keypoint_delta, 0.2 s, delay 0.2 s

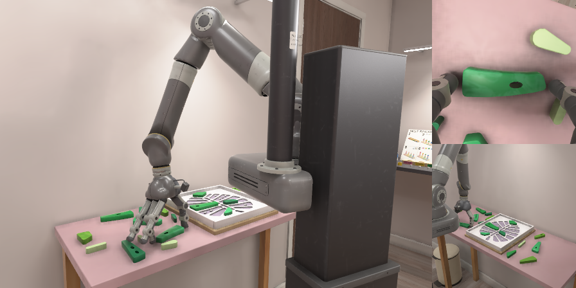R -147 385 877, 14 99 -11, -59 -1 -80, 120, tips 0 -73 176, 30 125 157, 0 70 178, -30 125 157. Base. Camera 1259, 0 12 99, 100 -1 0

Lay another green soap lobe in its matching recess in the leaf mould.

R500500500492500489508500511t500506500i500501499m500492500r500501499 B500500500
